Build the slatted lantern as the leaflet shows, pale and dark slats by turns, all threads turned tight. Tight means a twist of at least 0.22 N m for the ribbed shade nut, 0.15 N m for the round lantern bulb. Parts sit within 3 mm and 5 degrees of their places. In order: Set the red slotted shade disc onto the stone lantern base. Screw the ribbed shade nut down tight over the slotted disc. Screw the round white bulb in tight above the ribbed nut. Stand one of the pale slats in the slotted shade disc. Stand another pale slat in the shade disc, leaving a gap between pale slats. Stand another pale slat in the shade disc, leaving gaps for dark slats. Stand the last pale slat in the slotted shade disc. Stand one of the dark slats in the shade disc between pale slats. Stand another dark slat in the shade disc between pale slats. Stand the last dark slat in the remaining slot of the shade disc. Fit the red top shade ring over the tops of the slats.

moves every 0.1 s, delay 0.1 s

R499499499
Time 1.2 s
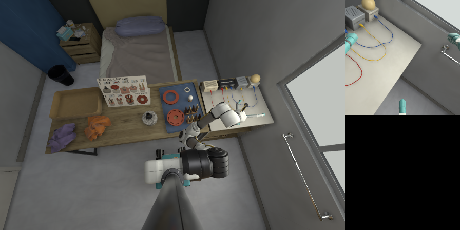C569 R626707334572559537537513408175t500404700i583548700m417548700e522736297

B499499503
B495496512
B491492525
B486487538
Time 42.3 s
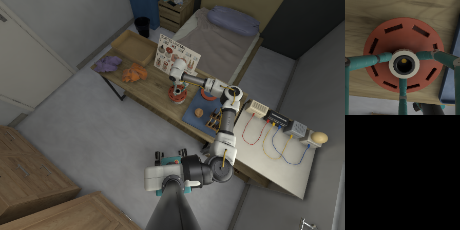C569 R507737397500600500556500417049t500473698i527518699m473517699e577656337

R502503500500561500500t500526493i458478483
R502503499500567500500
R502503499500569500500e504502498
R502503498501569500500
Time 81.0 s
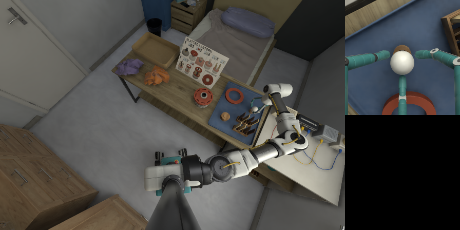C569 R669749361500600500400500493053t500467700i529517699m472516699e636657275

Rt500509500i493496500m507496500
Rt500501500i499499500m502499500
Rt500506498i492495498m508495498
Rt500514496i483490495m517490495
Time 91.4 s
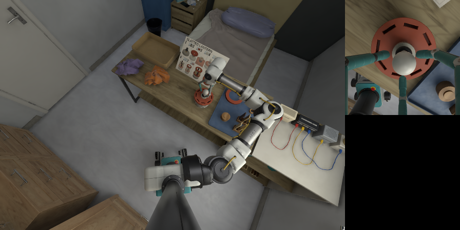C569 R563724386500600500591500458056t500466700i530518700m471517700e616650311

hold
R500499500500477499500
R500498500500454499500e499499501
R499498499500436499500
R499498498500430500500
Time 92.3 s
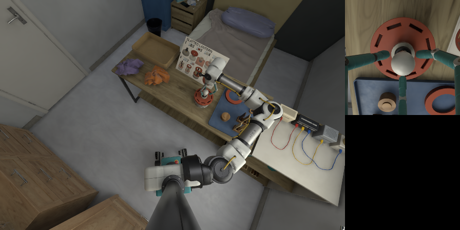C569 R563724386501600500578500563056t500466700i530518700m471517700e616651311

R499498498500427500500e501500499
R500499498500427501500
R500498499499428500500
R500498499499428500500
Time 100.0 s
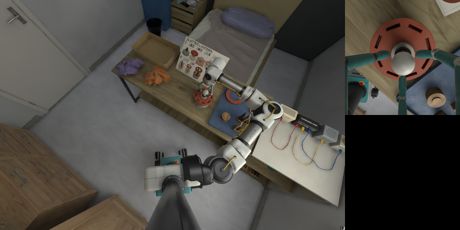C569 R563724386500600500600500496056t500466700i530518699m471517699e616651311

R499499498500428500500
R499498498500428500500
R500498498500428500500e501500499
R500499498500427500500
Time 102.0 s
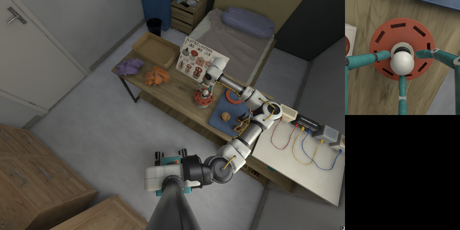C569 R563724387500600500442500418050t500469699i528516699m473516699e616651311

R498499499500427500500t500502500i497499500m502499500e500501500
R499499499501428500500t500496501i504502502m495503502
R499499499501428500500t500494501i506502502m494504502
R499499499500432500500e500500500
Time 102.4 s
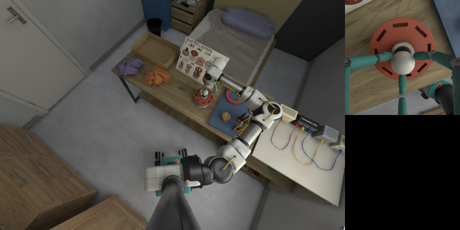C569 R563724387500600500521500402049t500469699i527515700m473515700e616652311

R499498499500451500500t500499500i501500500m499500500
R498498499500473500500i499500500
Rt500501500
Rt500503500i497499500m503499500
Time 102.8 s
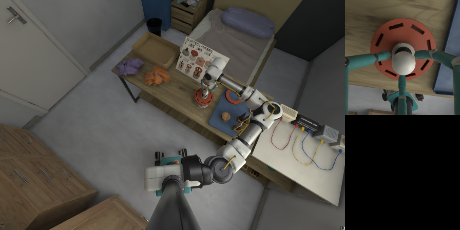C569 R563724387500600500560500420051t500468699i528516700m472516700e616651311

Rt500508500i495497500m508496500
Rt500505500i495497500m505498500
Rt500505500i499499499m505497500
Rt500504499i493496498m506496498
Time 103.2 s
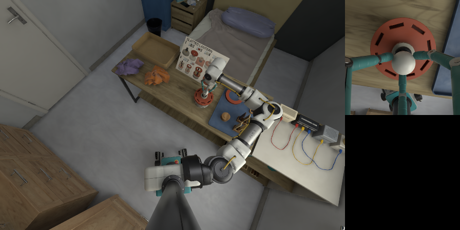C569 R563724387500600500561500420040t500475699i525514700m478513700e616651311

Rt500515495i480488493m519489493
Rt500520493i473484490m526485490
hold
R499499499500504500500t500517495
R500499499500523500500i474486491
R500499499500545500500
R500499499500562500500
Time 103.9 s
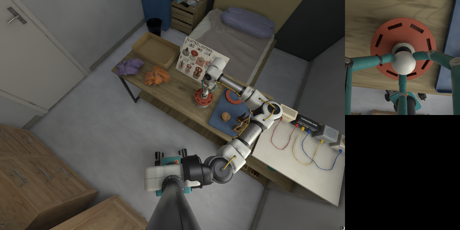C569 R563725387500600500543500410037t500477698i524513699m479512699e616652311

R500499499500570500500e500499500
R500499498500572500500
R500499498500573500500t500520494i471484489m528485489
R500499497500572500500t500523492i467482487m531483487
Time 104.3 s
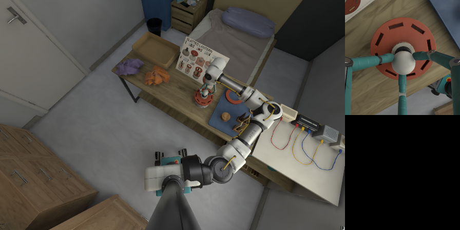C569 R563725387500600500475500403037t500476698i523513699m479512699e616651311

R500499497500572500500t500526491i464481485m534481485e501500499
R499499497500572500500
R499499497500573500500i466481486m535482485
R499499497500573500500i466480486m536483485e500498500
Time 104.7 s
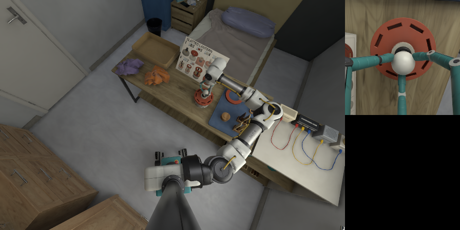C569 R563725387500600501407500463036t500477698i522513699m479511699e616652310

R498499497500572500500
R498499497499572500500
R498499497499572500500
R497499497499572500500
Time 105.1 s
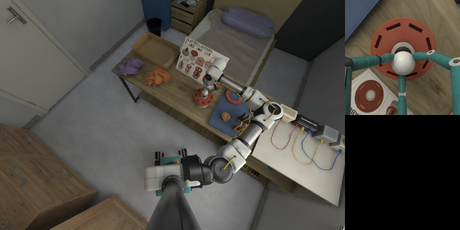C569 R563725387500600500410500543036t500477698i522513699m479512699e616651311

R497499497500572500500e501500499
R497499497500572500500
R496499497500573500500
R496499498500573500500e499499501
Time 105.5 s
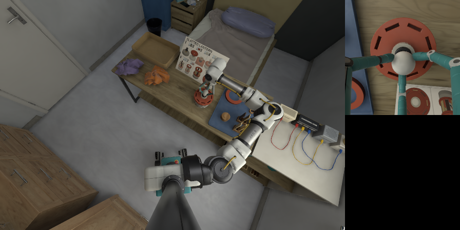C569 R563725386500600500471500596036t500477698i522514699m479512699e616651310

R496499498500573500500e499499501
R496499499500572500500e499498501
R496499499500572500500e499500501
R497499500500572500500e499500501
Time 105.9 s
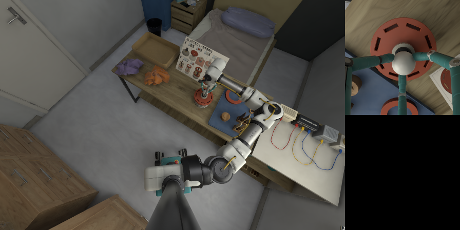C569 R563725386500600500551500586036t500477698i523514699m479512699e616651311

R497499500500572500500
R497499500500572500500
R498499500500572500500
R498499500501573500500e501501499
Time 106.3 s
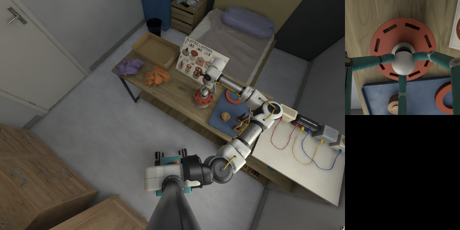C569 R562725386500600500598500521036t500478698i523514699m479512699e615651311

R498499500501569500500t500518494i473484490m528486489
R499498500501550500500t500506499i491495498m510495498
Rt500499500i500501500m499500500
Rt500499500i500501500m499500500
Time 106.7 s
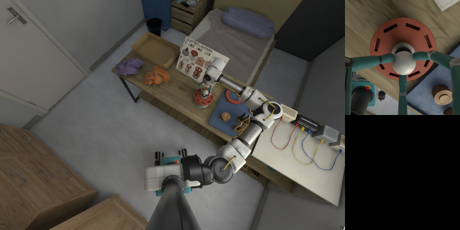C569 R562725387500600500592500462038t500477698i524514700m479513699e615651311

R499499499t500498500i501501500m499500500
Rt500498500i501501500m499500500
Rt500494500i504502500m495503500
Rt500493501i505502500m492504500
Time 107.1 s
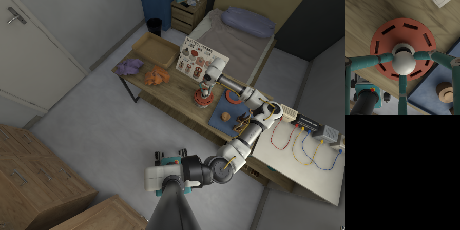C569 R562725387500600500591500458045t500472698i526516700m475515700e616651311

Rt500494501i503501500m495503500
Rm498501500
hold
Rt500499500
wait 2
R499498498500478500500
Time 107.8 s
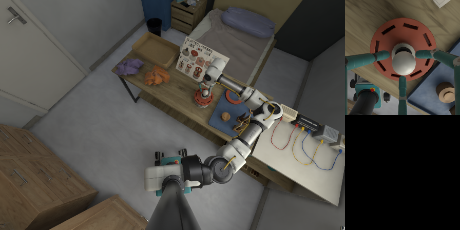C569 R563725387500600500591500458056t500466699i529517700m470518700e616651311

R499499498499455500500e499499501
R499499498499436500500
R499499498499430500500
R499499498500429501500
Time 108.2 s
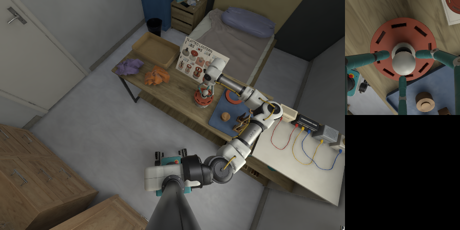C569 R563725386500600500600500506056t500466699i529517700m470518700e616651311

R500499498500429501500e501500499
R500498498500429501500
R500498498500428500500
R499498499500428500500
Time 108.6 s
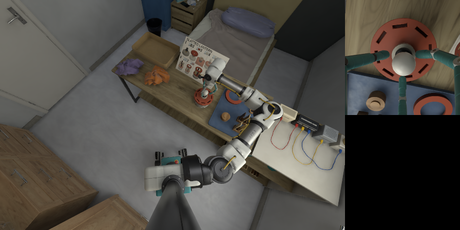C569 R563726386500600500564500576056t500466699i529517700m470518700e616651311

R500499499500428500500e501501499
R500499499500429500500
R500499499500429500500
R500498499500428500500e500500500
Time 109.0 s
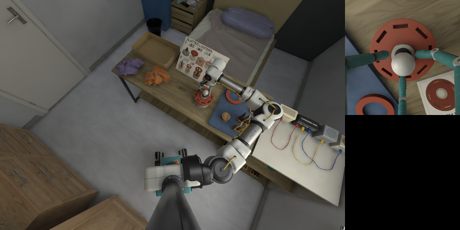C569 R563725386500600500488500599056t500466699i529517700m470518700e616651311

R500498499500428500500
R500498499500428500500
R499499499500429500500
R499499500500429500500e500501500
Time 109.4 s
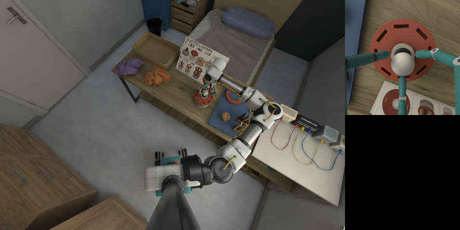C569 R563725386500600500419500559056t500466699i529517700m470518700e616651311

R499499500500429500500t500502500i498499500m503498500
R499498500500428500500t500504500i494497499m506497499
R499499499500428500500t500513498i483490496m516490496e500500500
R499499499500428500500t500502499i497498499m503498499
